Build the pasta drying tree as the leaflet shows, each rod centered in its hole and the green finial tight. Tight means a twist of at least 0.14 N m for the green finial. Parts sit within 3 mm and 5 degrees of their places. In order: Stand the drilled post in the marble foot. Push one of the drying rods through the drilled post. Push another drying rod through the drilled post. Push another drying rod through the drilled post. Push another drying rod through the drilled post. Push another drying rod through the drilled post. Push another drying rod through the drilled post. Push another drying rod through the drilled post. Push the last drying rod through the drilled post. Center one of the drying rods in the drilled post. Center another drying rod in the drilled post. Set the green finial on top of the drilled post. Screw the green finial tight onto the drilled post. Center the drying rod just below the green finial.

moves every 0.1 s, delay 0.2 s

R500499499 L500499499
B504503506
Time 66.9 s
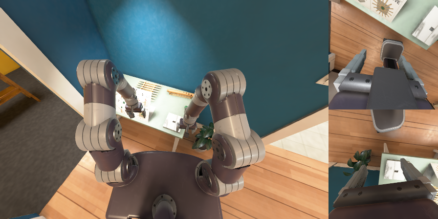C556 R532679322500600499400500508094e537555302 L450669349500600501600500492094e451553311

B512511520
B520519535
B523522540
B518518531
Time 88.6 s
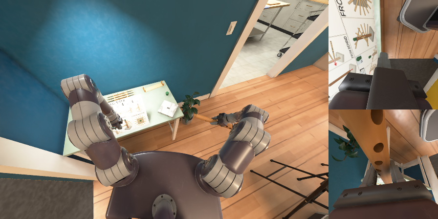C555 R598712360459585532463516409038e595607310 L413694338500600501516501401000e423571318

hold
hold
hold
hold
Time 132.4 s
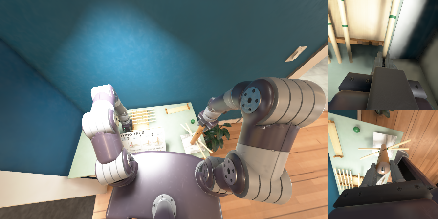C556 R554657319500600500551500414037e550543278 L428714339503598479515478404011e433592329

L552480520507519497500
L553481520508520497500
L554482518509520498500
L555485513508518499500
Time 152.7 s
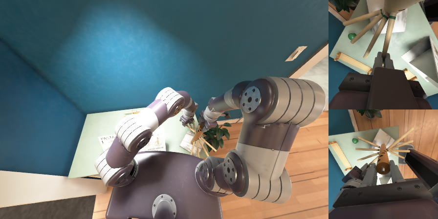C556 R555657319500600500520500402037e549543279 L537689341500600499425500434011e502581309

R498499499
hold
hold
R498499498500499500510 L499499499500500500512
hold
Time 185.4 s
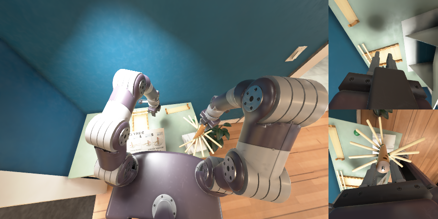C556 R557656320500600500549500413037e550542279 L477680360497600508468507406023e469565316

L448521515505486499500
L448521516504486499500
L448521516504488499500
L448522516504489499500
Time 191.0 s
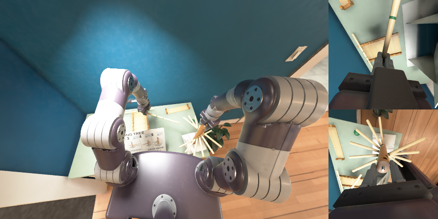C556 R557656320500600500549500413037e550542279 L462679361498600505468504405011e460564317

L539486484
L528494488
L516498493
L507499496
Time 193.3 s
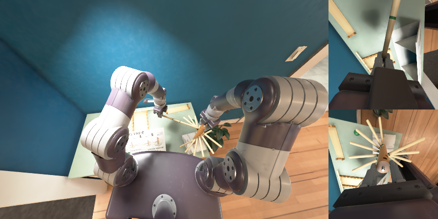C556 R557656320500600500549500413037e550542279 L491668349500600500462500408011e472558308

hold
L501499499
L502499498
L503499498
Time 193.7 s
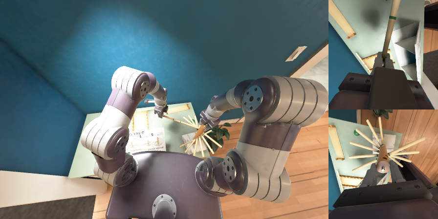C556 R557656320500600500549500413037e550542279 L492668348500600500462500408011e473558308

L504499497
L503499497
L502499498
hold
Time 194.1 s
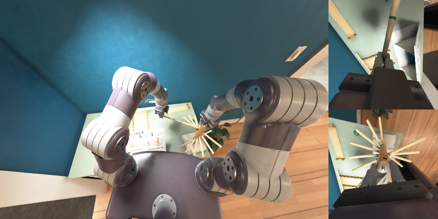C556 R557656320500600500549500413037e550542279 L493668348500600500462500408011e474558307

hold
hold
L508500494500499500500
L518501488499498499500
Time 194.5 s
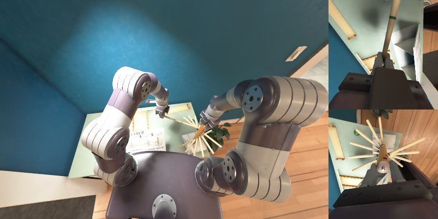C556 R557656320500600500549500413037e550542279 L494668347500600500462500408011e474558307

L527501485
L534500484
L538499484
L540499483
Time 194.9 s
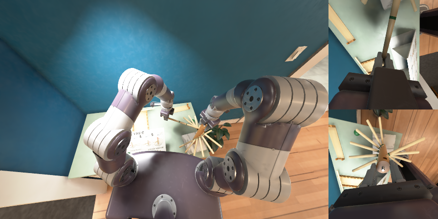C556 R557656320500600500549500413037e550542279 L504669343501600499463500407011e478558305

L541499483
L540499484
L534500486
R499501499500501500500 L526500489
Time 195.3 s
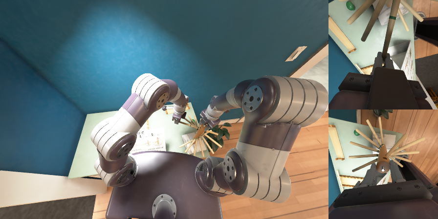C556 R557656320500600500549500413037e550542279 L519669336500600499463500407011e487560302

R499501499500503500500 L514499496500503500500
R499501499500505500500 L506499503500505500500
R499501500500507500500 L503500506501507500500
R499501500500509500500 L503500508501508499500
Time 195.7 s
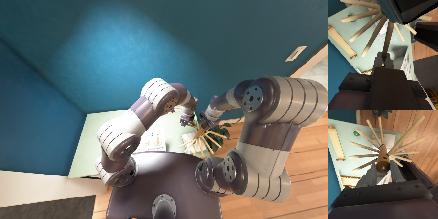C556 R557656320500600500547500412037e550542279 L531669332501600499462499408011e493563300

R499500499500511500500 L504499509500510500500
R499500498500513500500 L506499512501514500500
R499500498500514501500 L508500514501516499500
R498500498500515501500 L510500514501517499500
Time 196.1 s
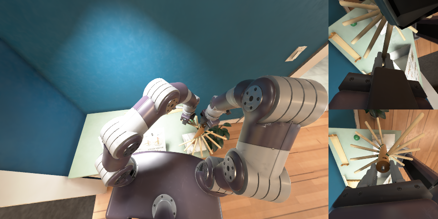C556 R557656320500600501533500405037e550542279 L533669336500600499449499414011e495564302

R498500498500516500500 L511499514501518499500
R498500498500515500500 L511499513501517499500
R498500498500511501500 L509499510502513499500
R498500498500505501500 L505499506502508499500
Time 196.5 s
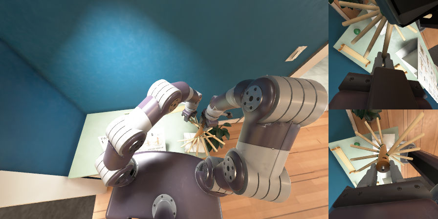C556 R557656320501600500509500400037e550542279 L537669341500600498430498428011e497568305

R498500498500500501500 L501499501501502499500
R498500497500496500500 L498499499501498499500
R498500497500496500500 L498499498
hold
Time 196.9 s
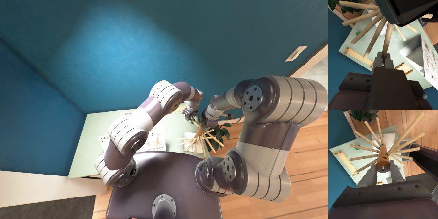C556 R557656320500600500502500400037e550542279 L539669343500600499426499433011e498570306

hold
L498499499500497500500
L497499497500495500500
L497499496501496500500
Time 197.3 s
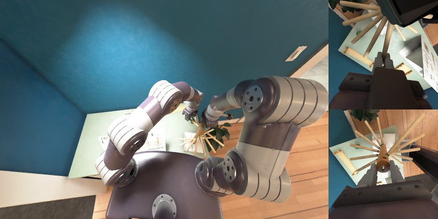C556 R557656320500600500504500400037e550542279 L539669342500600499427500432011e498570305

L498499496
L498499497500499500500
hold
L499499499
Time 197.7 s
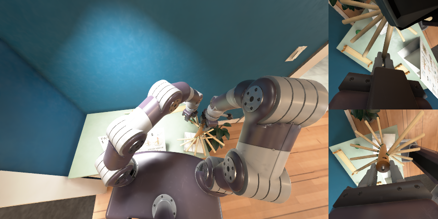C556 R557656320500600501505501400037e550542278 L538669341501600500430500429011e497569304

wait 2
R498500499500500500510 L499499499500500500512
hold
R499500499
hold
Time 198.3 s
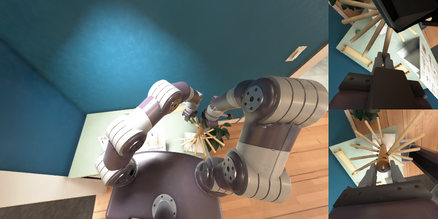C556 R557656320500600501505501400047e550542278 L538669341500600499430500428021e497569304

L499494499
L499483499
L493475501
L482473505500499500500
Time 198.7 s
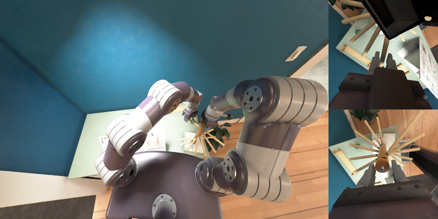C556 R557657320500600500505500400047e550542279 L538668341500600499430500428023e497568304

R499499499500496500500 L469479511500497500500
R499499500500489500500 L454490516500494500500
R499499500500482500500 L447503519501492500500
R499499500500476499500 L445514519502491501500
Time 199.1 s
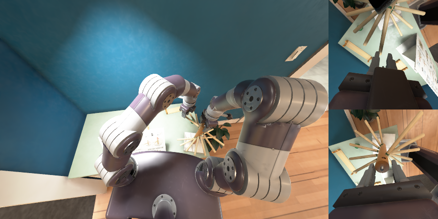C556 R557656320500600500508500400047e550542279 L530658344501600500432500427023e490561303

R499499499500473499500 L446520518502490502500
R500499499500473500500 L446522517503489502500
R500499499500473500500 L447523517503488501500
R500499499500473499500 L448524517503487501500
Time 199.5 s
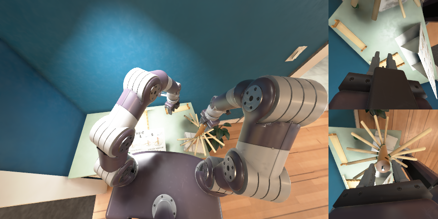C556 R557656320500600500541500409047e550543279 L507663353500600501442501418023e480559308

R499499500500473499500 L446524517504487501500
R499499500500473500500 L446524517505487501500
R500499499500476500500 L447523518504487501500
R501499499500481500500 L448523518504487501500
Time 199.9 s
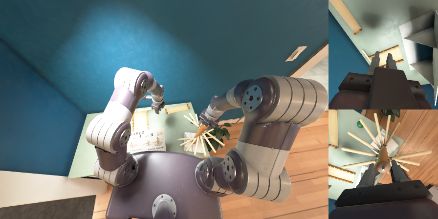C556 R557656320500600500575500434047e550542279 L484673361499600506459505409023e469563315

R500499499500488500500 L448523519505487500500
R500499499500495500500 L447523519505487500500
L447523519505487500500
L448523520505487499500
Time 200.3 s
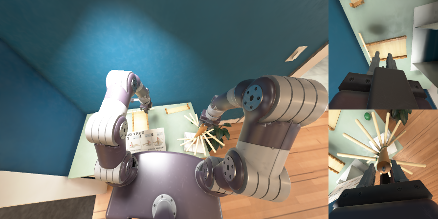C556 R557656320500600500591500458047e550542279 L461684370498599511478510403023e458571322

L448524520504488499500
L448524520504489499500
L449525520504489499500
L450527520504490499500
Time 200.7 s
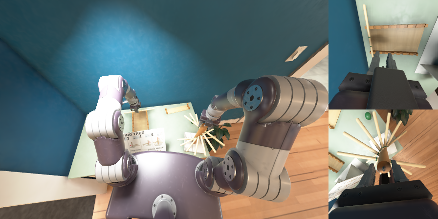C556 R557656320500600500591500459047e551542279 L438694379497599516497516401023e444581329

L452530519504491500500
L457533518504493500500
L468533515503495500500
L482529510502497501500
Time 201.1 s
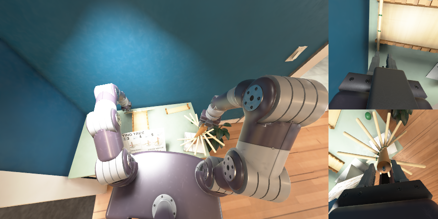C556 R557656320500600500591500459047e551542279 L416706388497598520512520403023e431598333

L493521506
L499511503
hold
L501500499
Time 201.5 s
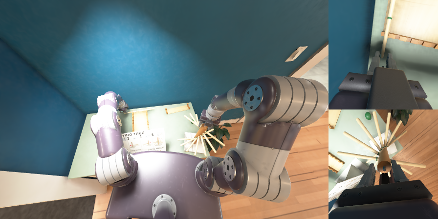C556 R558656320500600500591500459047e551542278 L407718393496598521517521404023e426614334

hold
hold
hold
hold
hold
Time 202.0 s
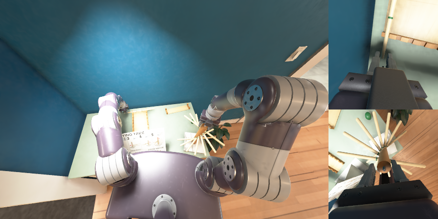C556 R557656320500600500591500459047e551542279 L407720394496597522517522404023e426615334

hold
L501498499
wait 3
L501511501
R501498498 L500523504
L500526505
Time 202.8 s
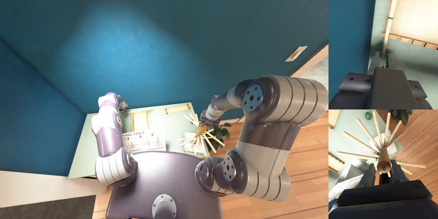C556 R557656320500600500591500459047e551542279 L407720394496597522517522404023e426615334

R501499499 L500521504
L500513502
L500505500
hold
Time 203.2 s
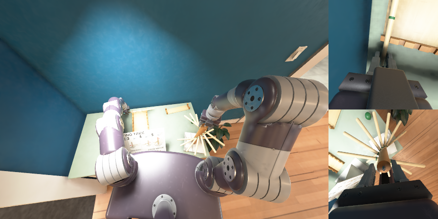C556 R558656320500600500591500459047e551542278 L407730396496598522517522404023e426628333

hold
hold
R501500499500500500460 L501499500500499500477
R501500499500500500460
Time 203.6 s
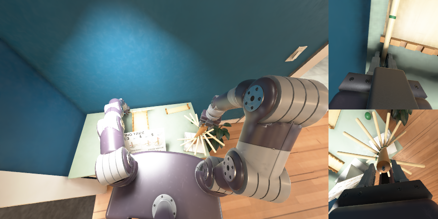C556 R558656320500600500591500459047e551542278 L407732396496597522517522404023e426631333

R500499499500500500460
R500499499500500500490
R501499499500500500490 L500497499
R501499499500500500490 L500488499
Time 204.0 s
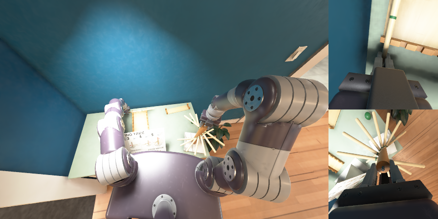C556 R558656320500600500591500459037e551542278 L407732396496597522518522404011e427631333

L502478498
L508467495500502500500
L516460491499504500500
L526458486498505500500
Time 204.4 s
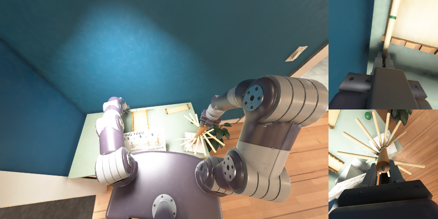C556 R558656320500600500591500459037e551542278 L407727396495597522518523404011e426625334

L534459481497507501500
L538461477496509501500
L539463475495510500500
L540465474494511500500
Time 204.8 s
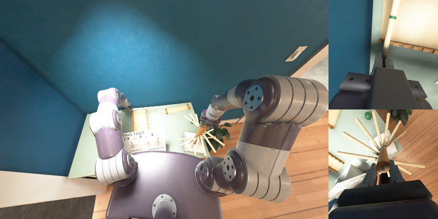C556 R558656320500600500591500459037e551542278 L415712392496597522511522403011e432601333

L540467473494511501500
L540467472494512501500
L540468471494512501500
L541467472494512500500
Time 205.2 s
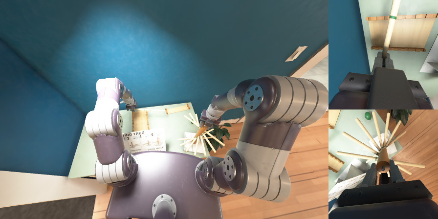C556 R558656320500600500591500459037e551542279 L432696381497599516496516401011e442582328

L541467472494512499500
L541467473494511499500
L541467474495509499500
L543469475495508499500
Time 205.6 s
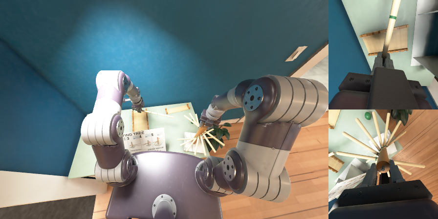C556 R558656320500600500591500459037e551542279 L450682369497600509478508403011e452568320

L545471477495507499500
L547475479
L546481480498500498500
L536489484
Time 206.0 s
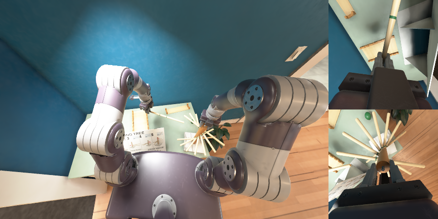C556 R558656320500600500591500459037e551542279 L471667357498600502464501407011e462557310

L526495489
L516498493499500499500
L508499497
L503499498
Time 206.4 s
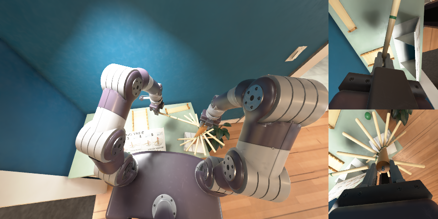C556 R558656320499600500591501459037e550542279 L485662350499600501464500407011e469554305

L501499498
hold
hold
hold
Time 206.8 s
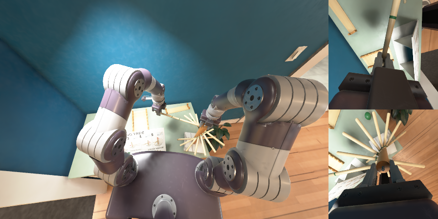C556 R558656320500600500591500459037e551542279 L489662349500600500464500407011e470554304

hold
R499499499
L499499499
hold
R499499499
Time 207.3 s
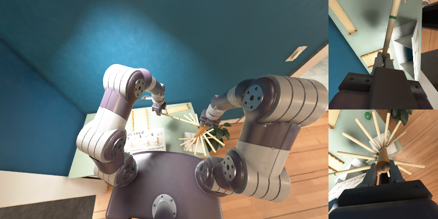C556 R558656320500600500591500459037e550542279 L489662349500600500464500407011e470554305

hold
hold
L502500498
L504500497
L505500496
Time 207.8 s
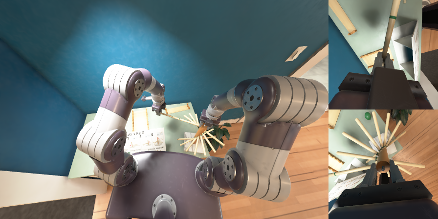C556 R557656320500600500591500459037e550542279 L489662349500600500464500407011e470554305

L504499496
L503499498
L502499499
L501499498
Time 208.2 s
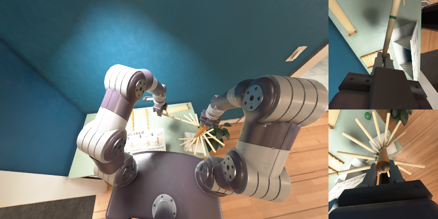C556 R557656320500600500591500459037e550542279 L491662348500600500464500407011e471554304

L501499498
L501499498
L502499498
L503499498
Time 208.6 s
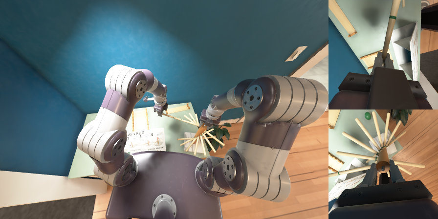C556 R557656320500600500591500459037e550542279 L492662347500600500464500407011e471554304

L504500498
L503500497
L502499497
hold
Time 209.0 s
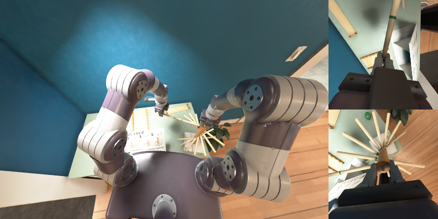C556 R557656320500600500591500459037e550542279 L493662347500600500464500407011e472554304

hold
hold
L508499496
L519499493500501500500
